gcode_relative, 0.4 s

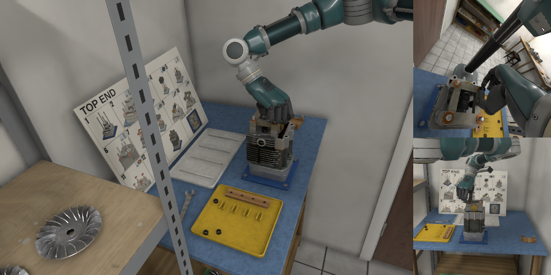R 472 -236 1002, -6 1 -100, -95 29 6, 2, tips 18 33 106, 18 58 107, 7 43 73, -10 40 65, -22 39 59. Base. Camera 308 440 1443, 41 -72 -57, -90 -43 -10

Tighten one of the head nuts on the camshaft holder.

G91 G1 X2.3 Y-0.4 Z-0.5 A-0.5 B-0.7 C-46.0 S0.0
M100 (thumb) -0.2 -0.5 0.9
M100 (middle) 0.0 0.1 -2.7
M100 (ring) 0.0 0.0 -2.8
M100 (little) 0.7 0.9 -2.7
